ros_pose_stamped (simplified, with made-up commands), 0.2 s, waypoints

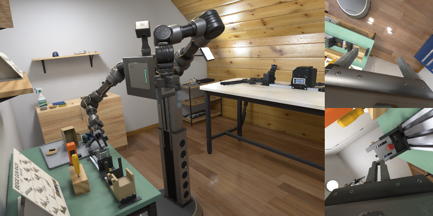R 484 59 986, 29 94 -15, -30 -6 -95, 10. L 353 514 1282, 0 0 -100, 0 100 0, 110. Base. Camera 990 1221 1527, -62 -74 -27, -74 66 -9
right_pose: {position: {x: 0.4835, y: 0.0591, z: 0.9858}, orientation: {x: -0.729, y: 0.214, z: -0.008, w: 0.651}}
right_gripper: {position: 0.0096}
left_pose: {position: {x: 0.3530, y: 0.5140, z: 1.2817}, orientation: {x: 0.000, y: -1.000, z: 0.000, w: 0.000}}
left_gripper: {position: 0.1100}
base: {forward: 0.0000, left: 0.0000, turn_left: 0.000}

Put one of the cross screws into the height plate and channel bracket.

right_pose: {position: {x: 0.4835, y: 0.0695, z: 0.9554}, orientation: {x: -0.719, y: 0.220, z: -0.002, w: 0.659}}
right_gripper: {position: 0.0000}
left_pose: {position: {x: 0.3528, y: 0.5132, z: 1.2819}, orientation: {x: 0.000, y: -1.000, z: 0.000, w: 0.000}}
